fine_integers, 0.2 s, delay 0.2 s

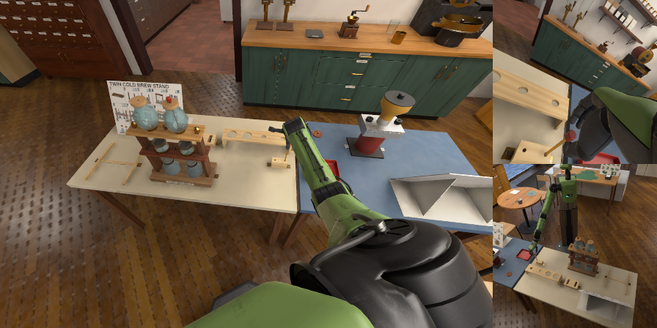R 595 -475 163, 3 -4 -100, 66 -75 5, 32, tips 15 23 125, 23 70 125, 6 70 125, -10 41 66. Base. Head -25 52. Camera 118 -32 803, 56 -26 -79, -42 -91 0
59515,-47508,16341,28915,10961,284,3168,1499,2326,12479,2349,7004,12545,634,6985,12521,-989,4053,6585,0,0,0,-4370,9086

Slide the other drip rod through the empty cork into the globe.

59451,-47443,15685,28825,11153,312,2871,1557,2774,12480,2251,6656,12544,535,6586,12520,-991,4069,6520,-2,0,3,-4367,9086
